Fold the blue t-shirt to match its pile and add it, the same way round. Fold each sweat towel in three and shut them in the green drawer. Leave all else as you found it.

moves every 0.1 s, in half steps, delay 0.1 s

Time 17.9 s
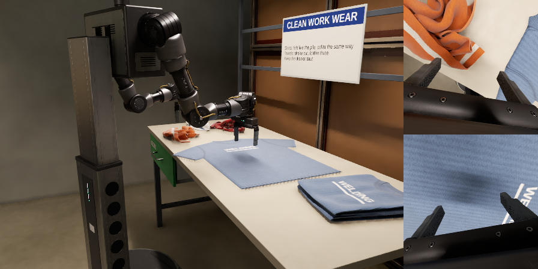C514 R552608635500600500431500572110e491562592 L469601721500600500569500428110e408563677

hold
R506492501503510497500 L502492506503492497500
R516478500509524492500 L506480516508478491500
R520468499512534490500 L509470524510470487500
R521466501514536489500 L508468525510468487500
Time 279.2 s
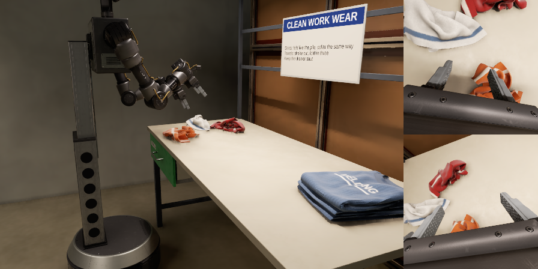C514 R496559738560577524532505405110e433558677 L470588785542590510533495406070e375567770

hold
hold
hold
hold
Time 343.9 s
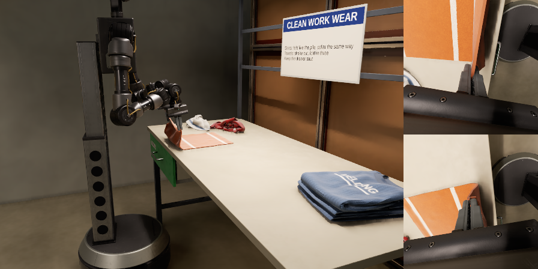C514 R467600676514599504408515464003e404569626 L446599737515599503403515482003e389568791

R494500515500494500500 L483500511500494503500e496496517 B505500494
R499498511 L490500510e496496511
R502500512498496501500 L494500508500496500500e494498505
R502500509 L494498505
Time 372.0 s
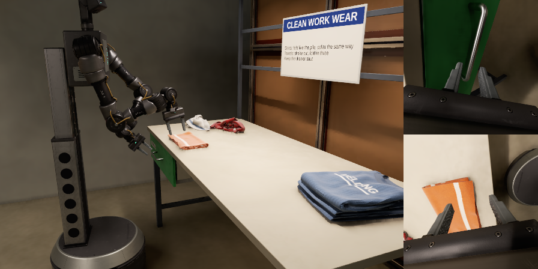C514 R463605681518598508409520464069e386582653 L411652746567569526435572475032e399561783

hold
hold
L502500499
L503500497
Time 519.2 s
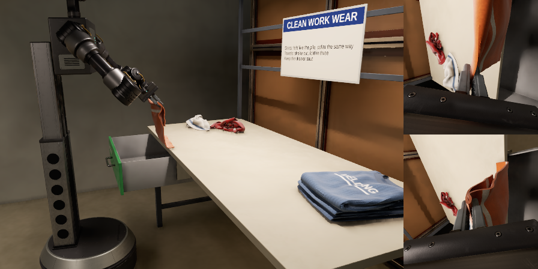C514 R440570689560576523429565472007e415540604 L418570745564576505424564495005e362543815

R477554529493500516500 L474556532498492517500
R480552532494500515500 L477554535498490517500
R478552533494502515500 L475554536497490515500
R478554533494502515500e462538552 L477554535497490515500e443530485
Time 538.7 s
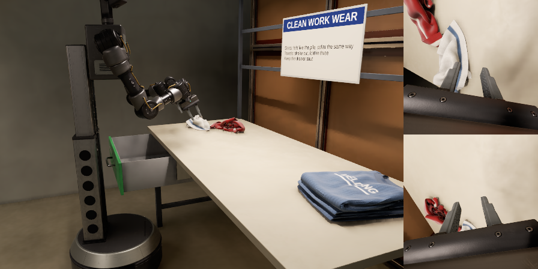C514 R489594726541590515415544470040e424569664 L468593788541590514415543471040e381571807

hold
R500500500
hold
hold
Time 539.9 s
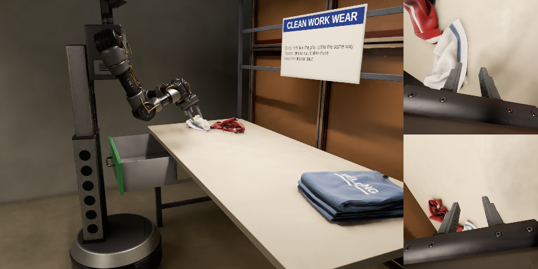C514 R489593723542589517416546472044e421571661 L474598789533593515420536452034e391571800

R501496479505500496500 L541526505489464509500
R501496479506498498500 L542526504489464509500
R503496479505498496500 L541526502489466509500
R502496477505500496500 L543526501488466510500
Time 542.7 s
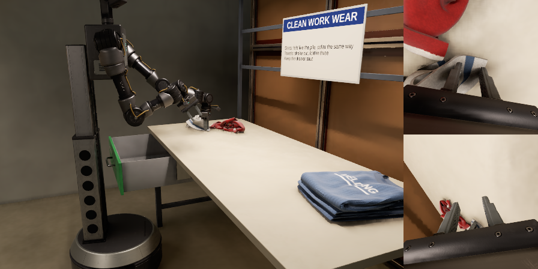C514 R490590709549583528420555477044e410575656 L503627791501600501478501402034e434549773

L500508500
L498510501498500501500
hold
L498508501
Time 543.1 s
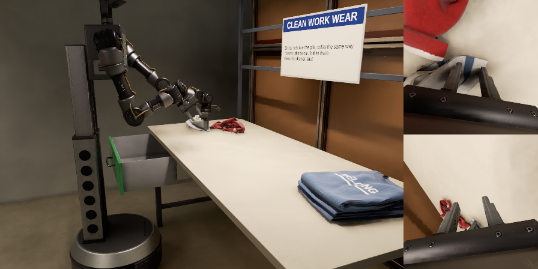C514 R490590709549582528420555477044e410575656 L503628791501600501478501402034e434549773

hold
L498508501500500500493
hold
hold
hold
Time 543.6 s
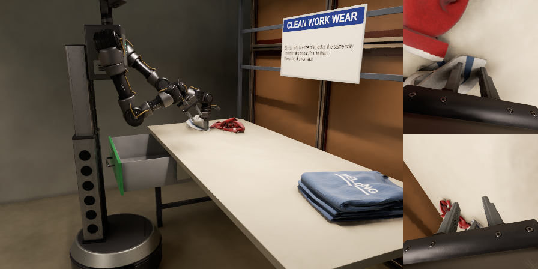C514 R490590709549583528420555477044e410575656 L503628791501600500478501402032e434549773

L497510500500500500494
hold
L497508500498500501494
hold
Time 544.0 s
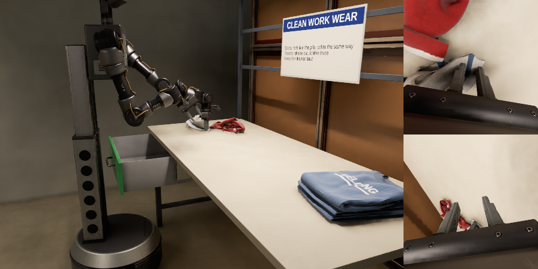C514 R490590709549583528420555477044e410575656 L504628791501600501478501402022e434549773

L497510500501500502495
hold
L497510500498500501494
L497508500498500501494
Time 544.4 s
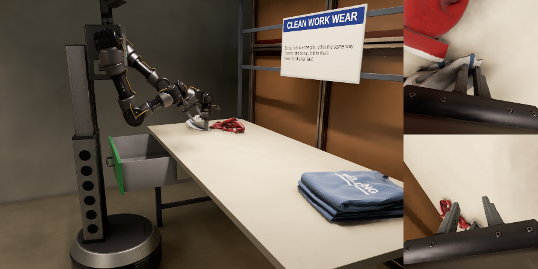C514 R490590709549583528420555477044e410575656 L504628791501600501478501402012e434549773

hold
L497510500
hold
L497510500500500500490
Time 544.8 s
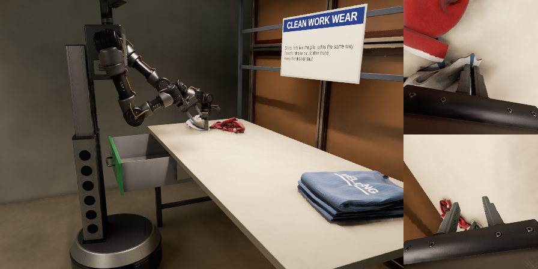C514 R490590709549583528420555477044e410575656 L504628791501600501478501402005e434549773

L497508500
hold
L497510500
hold
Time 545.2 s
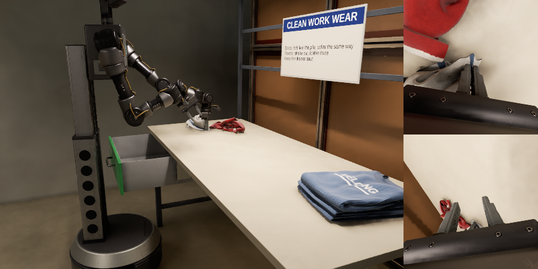C514 R490590709549583528420555477044e410575656 L504628791501600501478501402004e434549773

hold
hold
R503496500e496494508 L497504500
R503484500e496482508 L497492500e501482502
R500468500e497468503 L497476500e501466502
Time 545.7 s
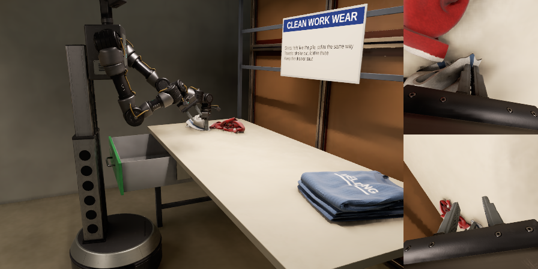C514 R490590709549583528420555477044e410575657 L504628791501600501478501402004e434549773

R498460501e499458496 L500462500e501456502
R497466500e501464494 L499466498e501462502
R499482498e502480496 L497480500e501478502
Re500494500 Le498494501
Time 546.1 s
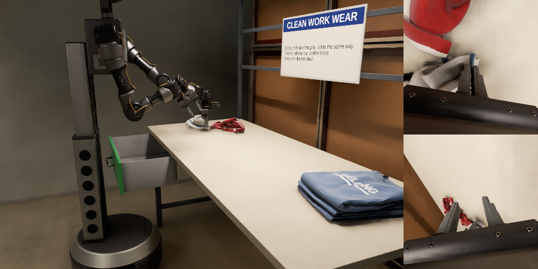C514 R490583709549583528420555477044e409568657 L504622791501600501478501402004e434541773

hold
hold
hold
R502498493512504498500 L495464488502492490500
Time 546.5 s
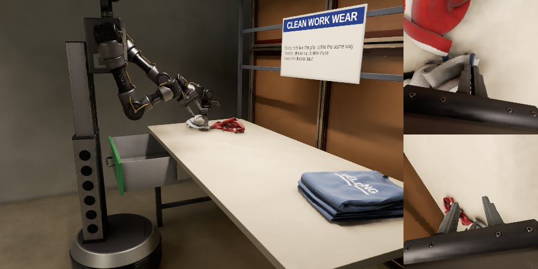C514 R490582709549583528420555477044e409567657 L503621791501600500478501402004e434541773

R507496489524510498500 L492430475505482478500
R507496484529512497500 L491412464505478472500
R507494484529512497500 L489410465505478475500
R510496484529512497500 L492412468505478475500
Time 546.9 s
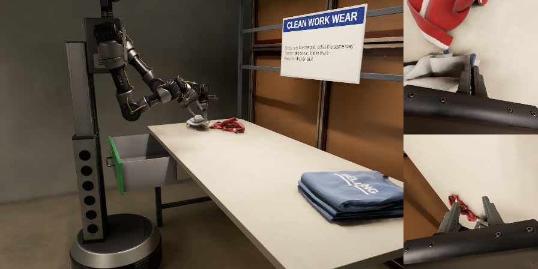C514 R491582707551579535419558486044e406568656 L503612788511599503486504401004e424550769

R511498488529512497500e475506476 L493418470502476475500
R509496492523510499500 L497430471496476477500
R503496495518508503500 L498438473489474478500e483508542
R502496496517506504500 L500440472487472477500e481510539
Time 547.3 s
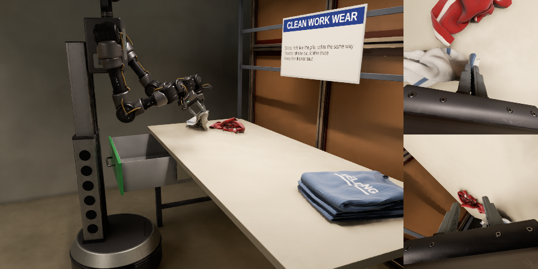C514 R493581704556569546420560507044e401569653 L501592781530595509506508400004e418554776

R502498496517504504500 L500442474487472477500e481508537
R503496497517504504500e507498512 L501442476487474477500e487504534
R505496496518504506500 L501442476487474477500e495498538
R503496495516504507500 L501442476487474477500e502492543
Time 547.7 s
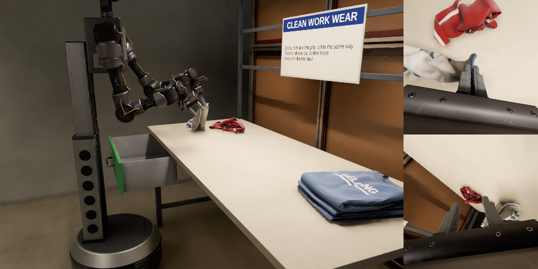C514 R494580703555565552419556517044e401569655 L501580775543590508526496403004e415555784

R502498496515504506500 L501442476487472477500e508484548
R502498496515504506500 L501440476485472476500e512478552
R502496496517504504500 L499440477485474476500e520468556
R503494495517504504500 L499440477487474477500e534454563
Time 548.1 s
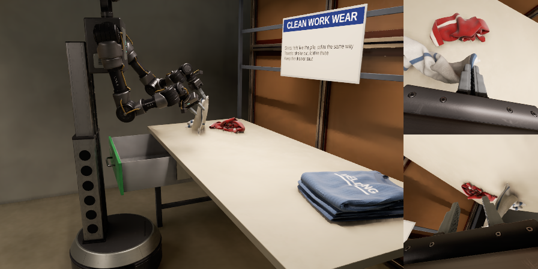C514 R494579703554562557417550525044e402569655 L501569770554583509540484410004e417552795

R503496495517504504500e503502482 L499440477485474479500e545436567
R505496496515504506500e502502475 L501442479485474479500
R503498495515504506500 L501442479485474479500
R502498496515504508500 L502444480481476480500
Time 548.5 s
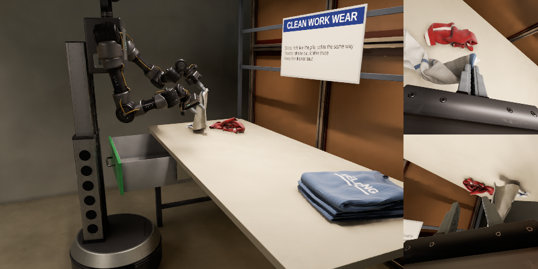C514 R495578702554556562416544533044e403569652 L501557766566574513552468421004e425539809

R502498499513502510500e511500485 L503448482475480482500
R501496502512502508500e513500479 L504450483473482483500
R501498502510502510500 L506450485474482485500
R502498499512502511500e514498476 L507448486474482485500
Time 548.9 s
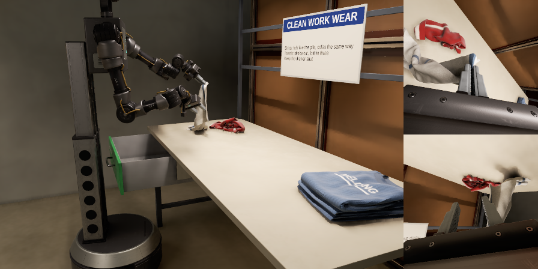C514 R496578701552553567415534539044e404569649 L501545762574566514558447438004e433527814

R502498499512502511500e514498473 L507450486474484485500
R500500500510500510500 L506452485476484484500
R500498503510500510500e512498477 L506450485475482482500
R500498500512502511500 L505448488473482483500
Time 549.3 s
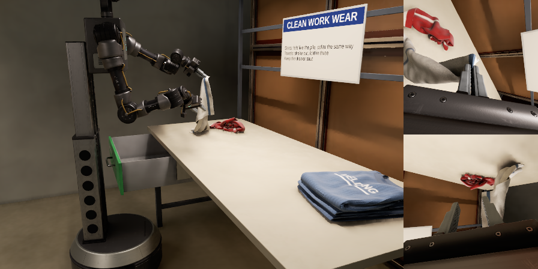C514 R496578701549551571413524543044e407569644 L503534759579559512558431456004e438518816

R500498500512502511500e510496474 L504450486473484483500
R501498502510502510500 L504450486473484483500
R502498499510502510500e511496475 L504450486473482483500
R502498499512502511500 L504450486474482485500
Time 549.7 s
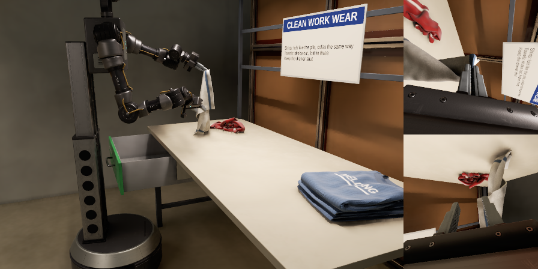C514 R496577702547549573412515545044e409568640 L504525756584552512554420474004e442507817

R502498499512502511500e509496477 L505450488474482485500
R501498502512502511500 L504450486474482485500
R500498500510500510500 L505452488476484484500
R500498500507500505500 L502470493484490490500
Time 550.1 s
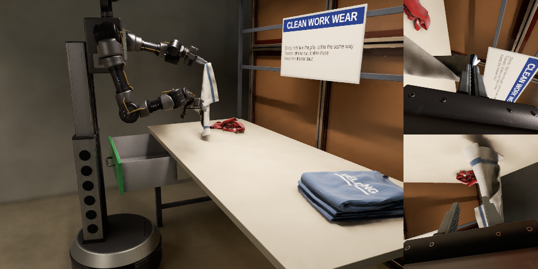C514 R497577702544546577412503548044e411567636 L505513753589544515545410499004e447495816

Le506480495
hold
L500498500
hold
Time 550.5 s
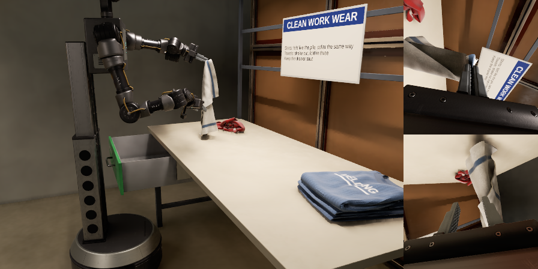C514 R497577702543545578412500548044e412568636 L505510752590541515541409507004e448490815

hold
hold
hold
hold
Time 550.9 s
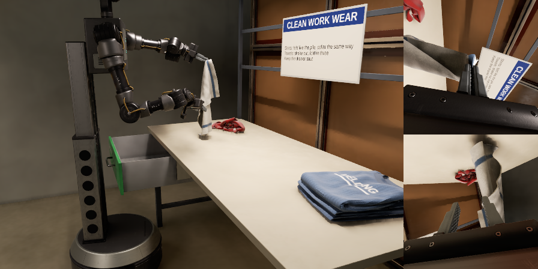C514 R497577702543545578412500548044e412568636 L505510752590541515541409507004e448490814

hold
hold
hold
hold
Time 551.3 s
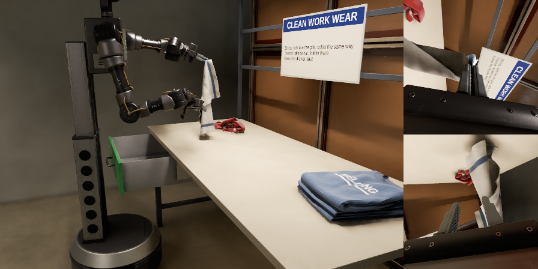C514 R497577702543545578412500548044e412568636 L505510752590541515541409507004e448490814

hold
hold
hold
hold
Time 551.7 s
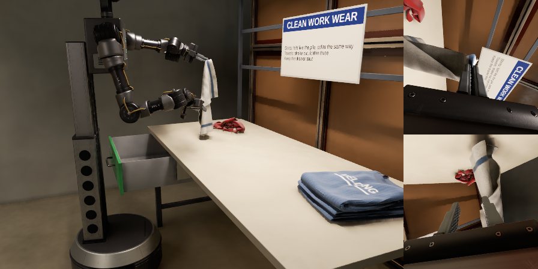C514 R497577702543545578412500548044e412568636 L505510752590541515541409507004e448490814

hold
hold
hold
hold
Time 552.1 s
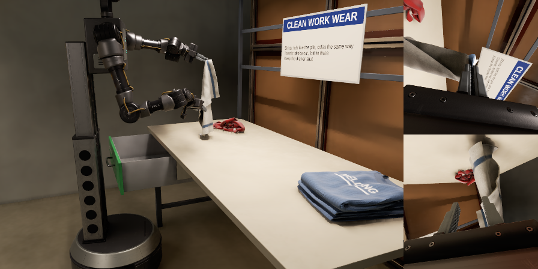C514 R497577702543545578412500548044e412568636 L505510752590541515541409507004e448490814

hold
hold
hold
hold
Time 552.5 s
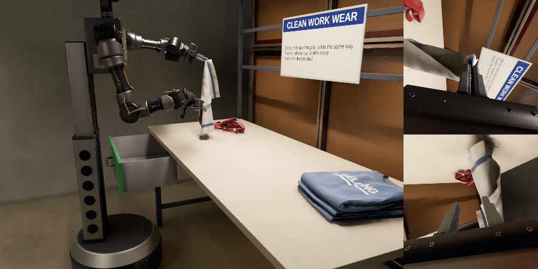C514 R497577702543545578412500548044e412568636 L505510752590541515541409507004e448490814

hold
hold
hold
hold
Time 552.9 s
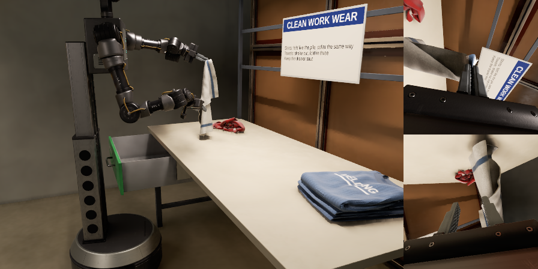C514 R497577702543545578412500548044e412568636 L505510752590541515541409507004e448490814

hold
hold
hold
hold
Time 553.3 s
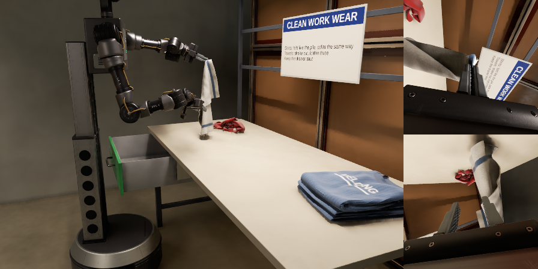C514 R497577702543545578412500548044e412568636 L505510752590541515541409507004e448490814

hold
hold
hold
hold
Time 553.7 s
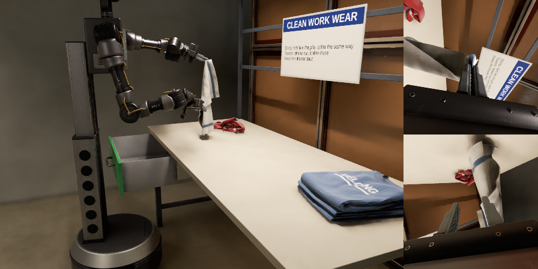C514 R497577702543545578412500548044e412568636 L505510752590541515541409507004e448490814

hold
hold
hold
hold
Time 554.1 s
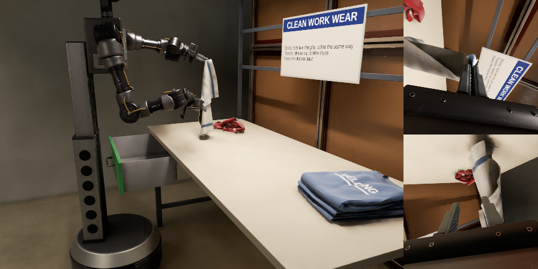C514 R497577702543545578412500548044e412568636 L505510752590541515541409507004e448490814

hold
hold
hold
hold
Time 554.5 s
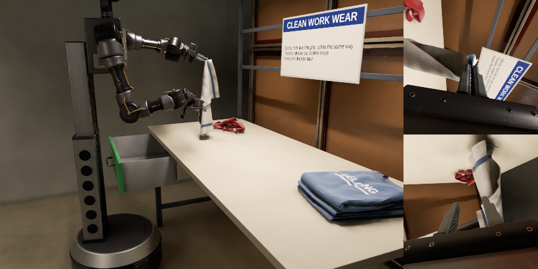C514 R497577702543545578412500548044e412568636 L505510752590541515541409507004e448490814

hold
R503498500500498500500 L500496500509508498500
R506498501502496499500e512494483 L500494500517516499500
R506498501502496499500e515492474 L500494500522518498500
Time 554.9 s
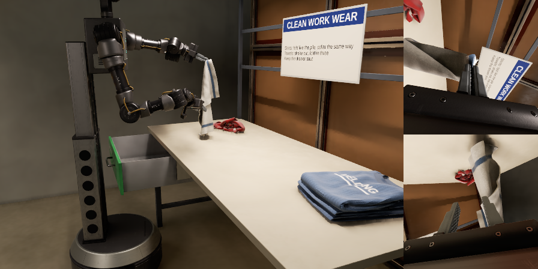C514 R497577702542545579412500547044e412567635 L505509752590541515540409504004e448490815

R507498499502496499500e516492476 L500494500522518498500
R507496499502496499500e517492486 L500494500522520498500
R507496499502496499500 L497494500523520499500
R506496501502494499500 L497494500523520499500
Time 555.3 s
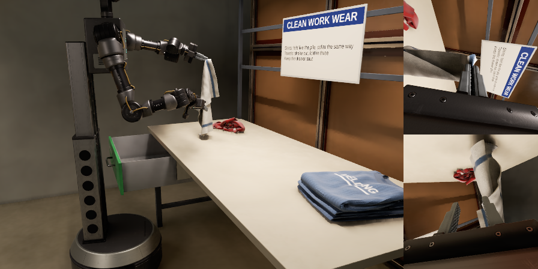C514 R498576702540544580411500545044e415566631 L505508752592538508539409485004e446493818

R506496501 L498494501522520498500
R507498499501496502500 L500494500522520498500
R507498499501494502500 L500494497523520499500
R507496499502494499500 L499494496523520499500
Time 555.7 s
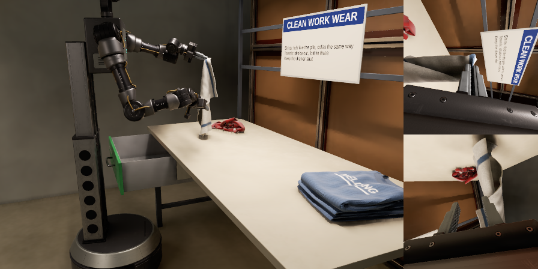C514 R500576702538543582409500542044e418565630 L505507752593537501535413465003e443502819

R507498499502496499500e514492486 L500494497523520496500
R507498499502496499500e513490479 L500494500523520496500e482564476
R507496499502496499500e516490479 L497494500523518499500e481574464
R506496501502496499500 L499494498523518499500e479578455
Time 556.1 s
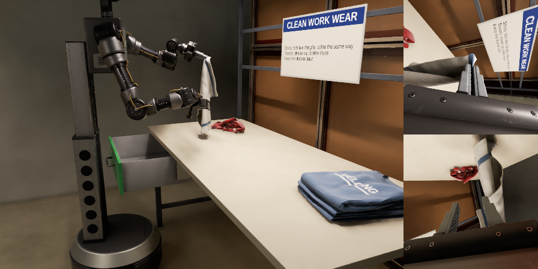C514 R502575702535542584408500539044e421563628 L505506752593537493528420447003e440515815

R507498499500496500500 L500494500524520498500e478574448
R507498499500494500500 L500496500523520496500e480566444
R507498499502494499500 L500496500523518496500e481558443
R506496501502496499500 L499498498525518495500e479556437
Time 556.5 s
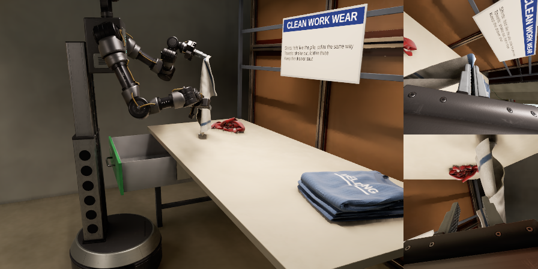C514 R503575702532541585406500535044e425561626 L504505751591538485519429432003e436530804

R506496501503496500500 L499498498523520494500e477554428
R503498500501496502500 L496498498521520491500e476552418
R504498499500496500500 L499498498522518489500e478544414
R506496501502496499500 L499500498522518489500e478534414
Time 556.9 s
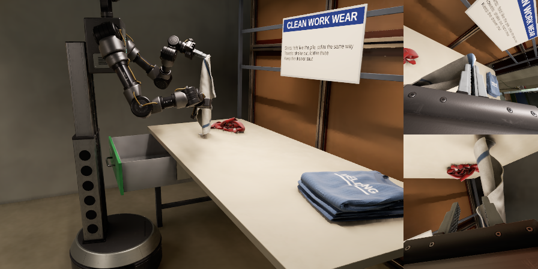C514 R504574702529540587405500532044e427560626 L504504751590537478505440420003e431542789

R506496501502494499500e515488487 L499500498524518491500e482524416
R504496502502494499500e516488482 L499500498524518491500
R506496501502496499500e516488482 L499500498524520491500e493506435
R506498501502496499500 L496500498521520491500e493502435
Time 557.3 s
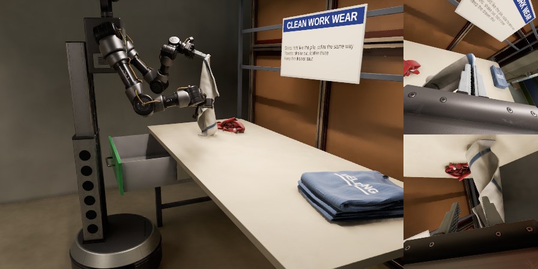C514 R505574702526539588404500529044e430558623 L504504751590535472490454412003e428547772

R504496499501496502500 L496500498521520491500
R504496499501496502500 L497498500521518491500
R504496502502496499500 L497498500524518491500
R505498503502494499500 L497500500524520491500
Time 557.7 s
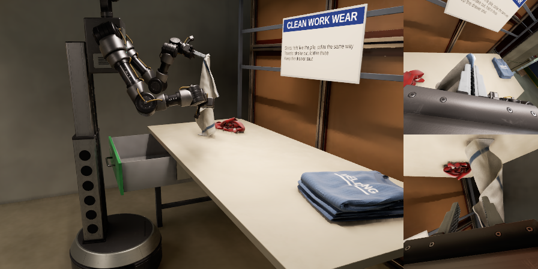C514 R506573702524538589403500526044e433556622 L503504751587534465475469408003e427547761

R504498502 L497500500522520492500
R506496501502496499500 L497500500522520492500
R504496499502496499500 L496500498521520491500
R506496501502494499500 L496500498521520491500
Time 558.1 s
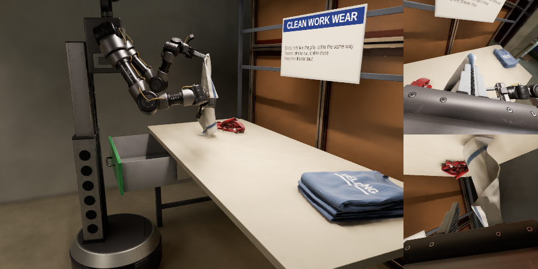C514 R507573702522537590403500523044e436555622 L503504751584535459462484409003e429545760

Re516488492 L496500498519518492500
R503500500 L498500501513512494500
hold
R500498500 L499498498
